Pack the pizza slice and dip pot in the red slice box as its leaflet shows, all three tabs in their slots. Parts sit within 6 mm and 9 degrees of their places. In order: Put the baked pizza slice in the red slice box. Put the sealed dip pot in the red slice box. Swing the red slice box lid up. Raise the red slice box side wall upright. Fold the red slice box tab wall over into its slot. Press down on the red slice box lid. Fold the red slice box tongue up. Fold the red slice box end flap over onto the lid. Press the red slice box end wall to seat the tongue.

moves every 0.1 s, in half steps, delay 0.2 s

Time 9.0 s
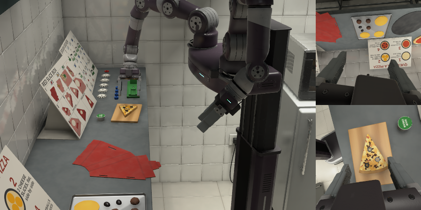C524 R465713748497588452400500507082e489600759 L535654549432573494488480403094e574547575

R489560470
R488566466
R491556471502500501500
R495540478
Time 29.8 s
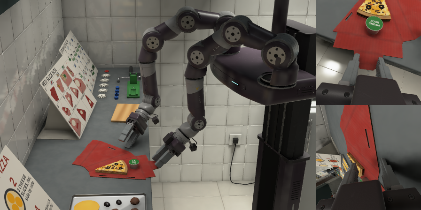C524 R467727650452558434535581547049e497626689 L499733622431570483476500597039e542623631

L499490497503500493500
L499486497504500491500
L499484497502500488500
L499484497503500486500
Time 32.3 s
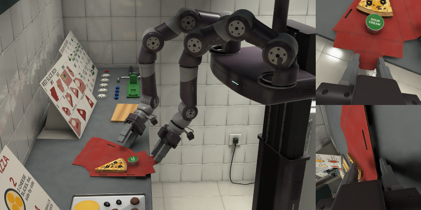C524 R465727647452559434535581547050e497626686 L498727622446583487476500597039e538611627

R497502492513482522500 L503510499496500509500
R498502493524468537500 L503514499497500514500
R498496493523470536500 L504516500496502516500
R497492497518480526500 L504516501496502516500
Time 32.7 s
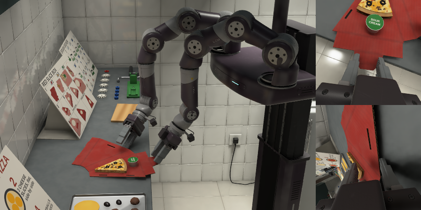C524 R464727646453559434532581550049e497626685 L498728622444581486476500597039e539613628

R498486495515482523500 L504514501496502511500
R507480492515482523500 L504510501496502509500
R515472489516480525500 L509504499497502507500
R521472484515478527497 L509502499498502506500
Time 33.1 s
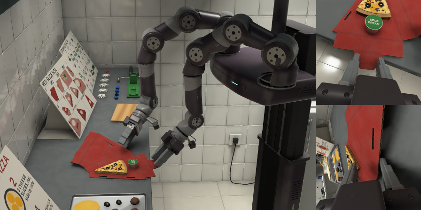C524 R464726644453559434501575566051e498624684 L498732622434573483475499597039e541620630

R527480480505476532500
R533490476495476535494
R535500477500478534500
R535506477514480531494
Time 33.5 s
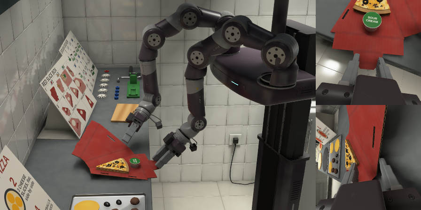C524 R468721642452555432475566571048e498622683 L499733622431570483475499597039e542623631

R529512479527486525500
R518508487520496514500
R508502497507500505500
hold
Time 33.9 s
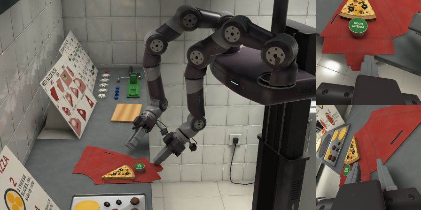C524 R474723637451550429451551570037e501626679 L499733622431570483476500597000e542623631

R500498500
hold
R502498501500500500492 L503498499500500500512
R498500512491512484500 L499482497501500498500
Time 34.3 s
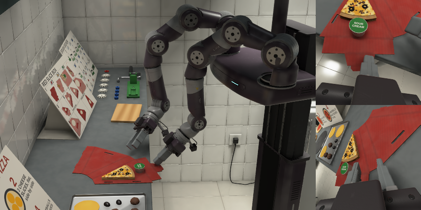C524 R475723637450551430449548572037e501626678 L499733622431570483476500597000e542623631

R493500525479526464507 L496464494501498496540
R489500534472534455500 L481450488504492491540
R490502537471536453507 L467446481506488485532
R488502536473534453500 L451456471506488483500
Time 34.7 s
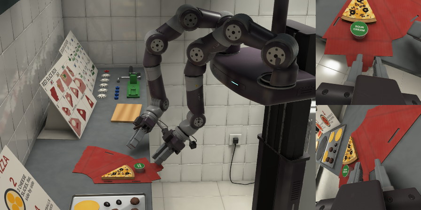C524 R474724639450553431463559572036e500625680 L499729622432572483475500597042e542619631

R489502534473534453507 L442472461506490483504
R490500532473536453500 L438486455506490485500
R490500532472534455500 L437492452505490487504
R493500523482522469500 L438492455505492487500
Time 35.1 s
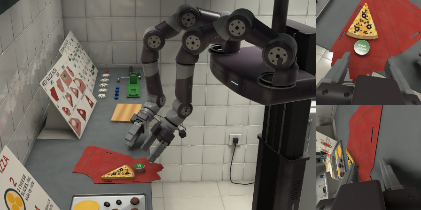C524 R471724648451556433507579561050e498624688 L489721616443580481468499595078e536607623

L442492456502492488500
R502498501499502497500 L460494470503494493500
L486498486
hold
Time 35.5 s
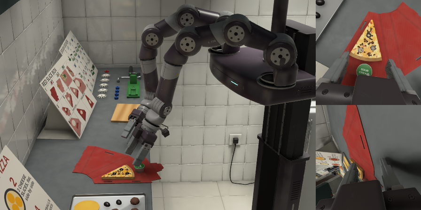C524 R469725653453558434534581547050e498623692 L476719607451585480462500593082e529606613

hold
hold
hold
L482520491500500500496
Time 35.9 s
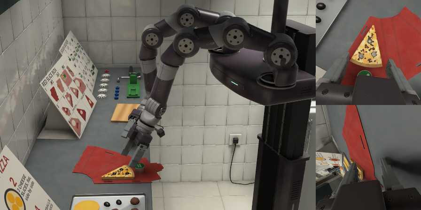C524 R469725653453558434535581547050e498623692 L473719604454586480460500592082e528606612

L462542481500502500500
L460546481
L469536486500502500500
L482524491
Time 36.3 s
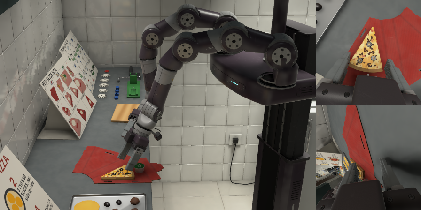C524 R469725653453558434535581547050e498623692 L470722603454587480460500592078e526612610

R504498500 L489516494
hold
hold
hold
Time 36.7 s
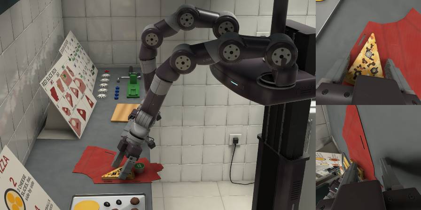C524 R469725653453558434535581547050e498623692 L464730600455587480461501592078e525620608

L503500499500500500497
hold
L504498500500500500497
L504496500499500502497
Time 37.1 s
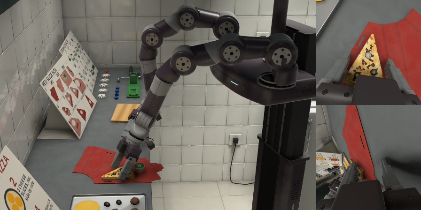C524 R469725653453558434535581547050e498623692 L463731600454587480461500592076e525621608

L504498500499500502497
L505498498500500500497
L503498497500500500497
L503498499502500501497
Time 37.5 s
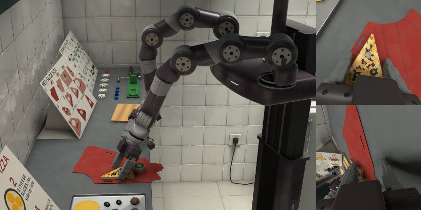C524 R469725653453558434535581547050e498623692 L463731601454586480461500592070e525621608

L503498499502500501497
L503498499500500500497
L503498499500500500497
L503494499500500500497
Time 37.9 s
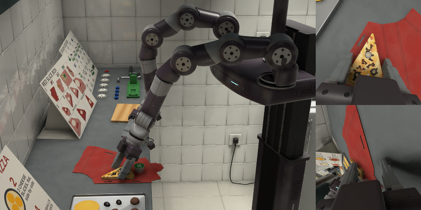C524 R469725653453558434535581547050e498623692 L463731600454587481461500592067e525621608

L503490499500500500497
L497490501500502500497
L492494503500502500497
L490498503499502502497
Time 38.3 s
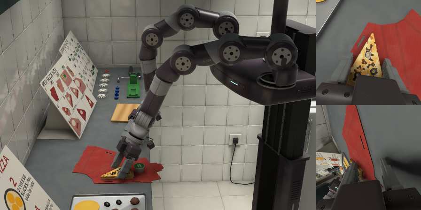C524 R469725653453558434535581547050e498623692 L463730600454587480461500592065e525620608

L495502502499500502497
L500504500502500501497
L503502499502500501523
hold
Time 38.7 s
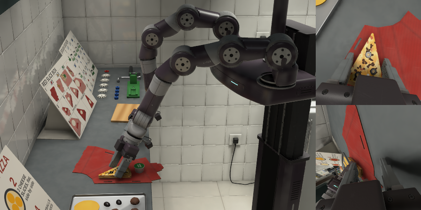C524 R469725653453558434535581547050e498623692 L461730601454586481462501593064e525622609

hold
hold
L504494500
L512474502
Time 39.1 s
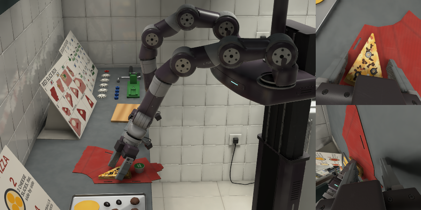C524 R469725653453558434535581547050e498623692 L460731601454587481462500593086e525622608

L521454506500500500496
L535450509
L547460511500500500497
L558480516
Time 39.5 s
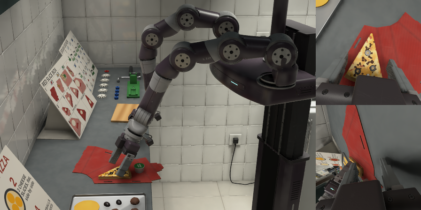C524 R469725652453558434535581547050e498623692 L462726602453586481462500593082e525616609

L568498519499500497497
L569506520
L569508520500500500497
L569508520
